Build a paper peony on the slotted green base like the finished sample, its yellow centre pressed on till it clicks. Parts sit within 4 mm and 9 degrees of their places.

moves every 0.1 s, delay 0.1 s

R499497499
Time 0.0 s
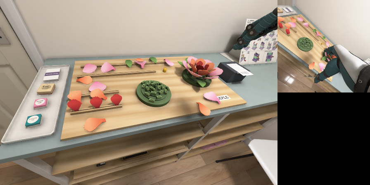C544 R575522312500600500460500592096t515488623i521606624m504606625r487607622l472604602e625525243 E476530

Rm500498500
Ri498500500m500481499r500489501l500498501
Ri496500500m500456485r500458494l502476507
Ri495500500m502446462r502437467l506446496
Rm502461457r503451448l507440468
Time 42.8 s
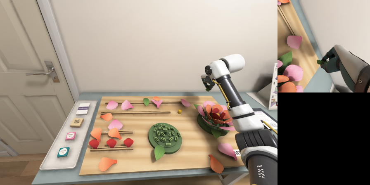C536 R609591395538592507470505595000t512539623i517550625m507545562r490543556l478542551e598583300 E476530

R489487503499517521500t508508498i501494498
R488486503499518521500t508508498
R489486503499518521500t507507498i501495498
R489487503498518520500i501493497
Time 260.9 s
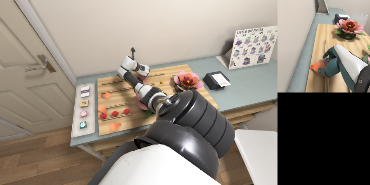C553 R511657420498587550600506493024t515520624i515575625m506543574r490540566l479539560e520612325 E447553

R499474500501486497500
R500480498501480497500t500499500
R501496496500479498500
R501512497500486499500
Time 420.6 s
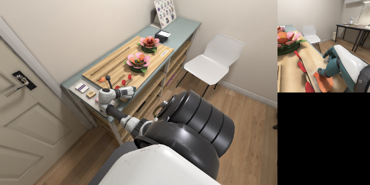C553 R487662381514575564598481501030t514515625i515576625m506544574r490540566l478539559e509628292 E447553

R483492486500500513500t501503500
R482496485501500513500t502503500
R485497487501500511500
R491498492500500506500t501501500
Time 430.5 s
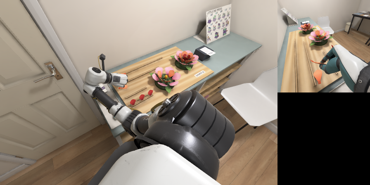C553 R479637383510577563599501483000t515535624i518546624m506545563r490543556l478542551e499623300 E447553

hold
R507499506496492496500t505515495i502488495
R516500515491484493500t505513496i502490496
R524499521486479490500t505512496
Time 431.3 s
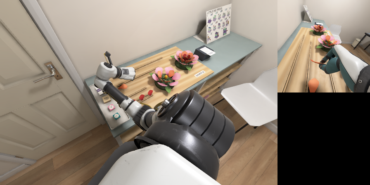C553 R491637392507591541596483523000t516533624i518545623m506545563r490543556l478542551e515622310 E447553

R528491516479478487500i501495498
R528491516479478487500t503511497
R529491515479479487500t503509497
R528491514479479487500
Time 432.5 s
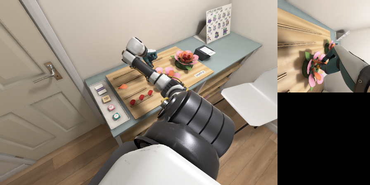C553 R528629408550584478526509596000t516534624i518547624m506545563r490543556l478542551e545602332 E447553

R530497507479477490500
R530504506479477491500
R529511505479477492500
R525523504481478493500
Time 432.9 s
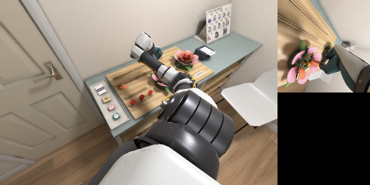C553 R541629411568568474498537593000t516534624i518547624m506545563r490543556l478542551e551596334 E447553

R520531503486482495500
R511533501492489498500
R504527500
R499514499500499500500
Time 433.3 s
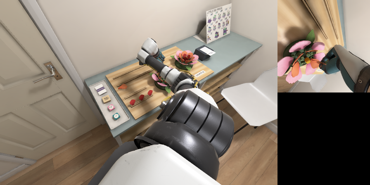C553 R549641412577560478482553583000t516534624i518547624m506545563r490543556l478542551e550599332 E447553

R499504498
hold
hold
Rt502508498
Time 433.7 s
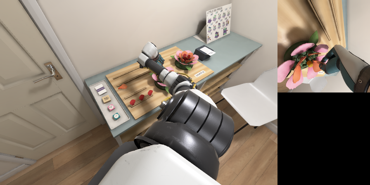C553 R549644412577560478482553583000t516534624i518547624m506545563r490543556l478542551e550600332 E447553

R499498499
hold
R499499499499498500500
R499500499497496501500
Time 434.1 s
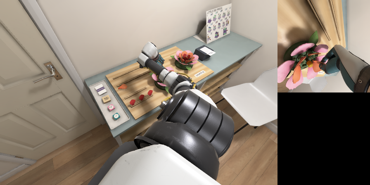C553 R548644413577560479481553583000t516534624i518546624m506545563r490543556l478542551e550600331 E447553

R499500499496494502500
R499500499496495502500
R500501499498497502500
R499501499
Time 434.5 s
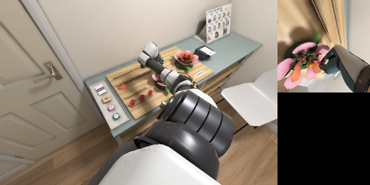C553 R548645413577561481475557578000t516534624i518546624m506545563r490543556l478542551e551599332 E447553

R499501499500499500500
R499502499
R500502499
R500502498
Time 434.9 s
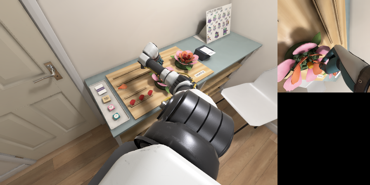C553 R548646413577561481474557578000t516534624i518546624m506545563r490543556l478542551e550599332 E447553

R500502498
R501503498
R500503498
R500503498
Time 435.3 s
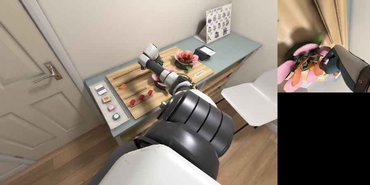C553 R548648413577561481474557578000t516534624i518546624m506545563r490543556l478542551e550600331 E447553

hold
hold
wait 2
R500498498t501507498i501495498
R500497497t500502499i500498499
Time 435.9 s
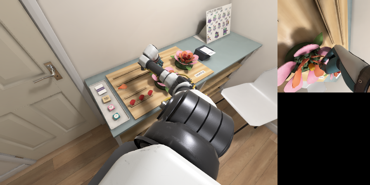C553 R548649413577561481474557578000t516534624i518546624m506545563r490543556l478542551e550600331 E447553

Rt500499500i500501500
Rt500497500i499503501
Rt501495500i500505501
Rt500491500i498518501m500499505r500498504l500498504
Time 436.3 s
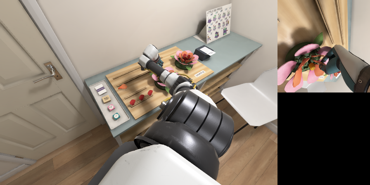C553 R548649412577561481474557578001t516531624i517550625m506545563r490543556l478542551e551600331 E447553

Rt499496500i497519500m500498507r500499504l500499503
Rt499502500i498510499m500499507r500498507l501498505
Rt499505500m500499504l500500503
R496495500i500498500m500500502r499500503l500500503
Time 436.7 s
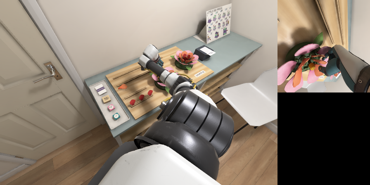C553 R548649412577561481474557578011t515528624i515565625m506543570r490541562l478540556e551600331 E447553

R488489503i500498500m500500502r500500502l500500502
R482479505t500503499i500498499m500501503r500500502l501499503
R482467505t501507498i501493498m500501500r500499500l501500500
R487461504t500501500i500498500m500501501r500500501l501500501
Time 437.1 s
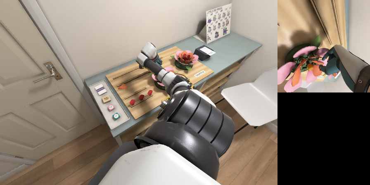C553 R544643414577561481474557578006t515532624i515563625m506543573r490540565l479539559e545600333 E447553

R494464501t500503499i500496499m500500499r500500499l500500499
R499474499t500504499i501495499m500500497r500500497l500500497
R501486498t500497501i500502501m500500501r500500501l500500501
Rl500500502
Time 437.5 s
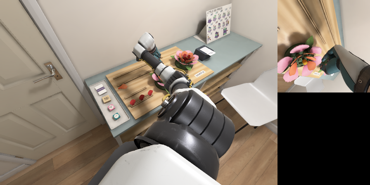C553 R541631415577561481474557578000t515536623i516557624m506544571r490540563l479539557e546596336 E447553

Ri499505501r500500502l500500502
Rm500500501r500500501
hold
B498497497
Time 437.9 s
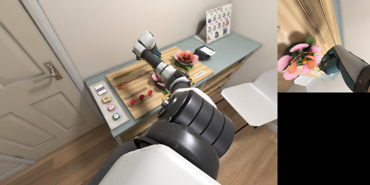C553 R541631415577561481474557578007t515531624i515562625m506543574r490540566l478539559e546596335 E447553

B494491493
B490485489
B487479484
B484475480
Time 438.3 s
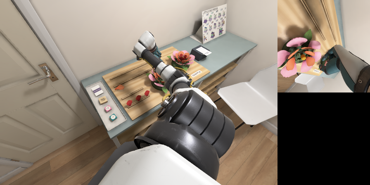C553 R543631415577561481474557578007t515531624i515562625m506543574r490540566l478539559e547596336 E447553

B481472478
B480470477
B479469476
B480470476
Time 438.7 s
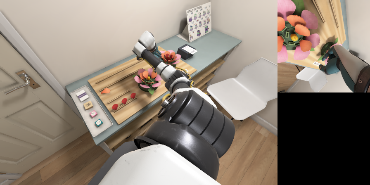C553 R542631415577561481474557578007t515531624i515562625m506543574r490540566l478539559e546596335 E447553

B481472477
B484475480
B487480484
B490485488
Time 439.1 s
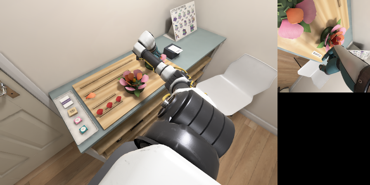C553 R541631415577561481474557578007t515531624i515562625m506543574r490540566l478539559e545596335 E447553

B494490493
hold
hold
hold
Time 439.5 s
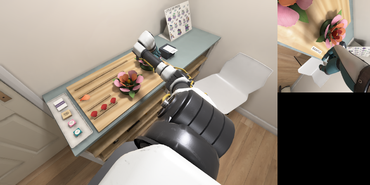C553 R541631415577561481474557578007t515531624i515562625m506543574r490540566l478539559e545596335 E447553

hold
hold
hold
hold
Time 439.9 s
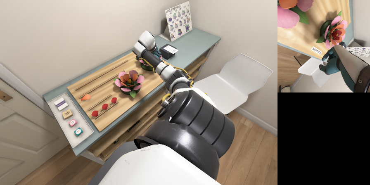C553 R542631415577561481474557578007t515531624i515562625m506543574r490540566l478539559e546596336 E447553

hold
hold
R484498496499503506500
R468498495498506514500
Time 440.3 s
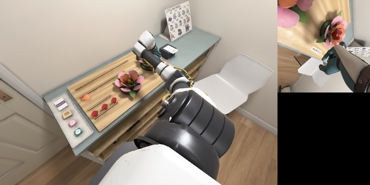C553 R539631415575563480473556578007t515531624i515562625m506543574r490540566l478539559e545596336 E447553

R455497494497508519500
R450497493496508521500
R447498492495509521500
R447497492495509521500
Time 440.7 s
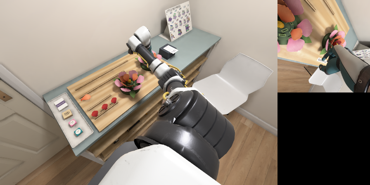C553 R519632412552579469467552579007t515531624i515562625m506543574r490540566l478539559e536596338 E447553

R447497492495509521500
R448497492494509520500
R448498492494510520500
R449500493494509520500
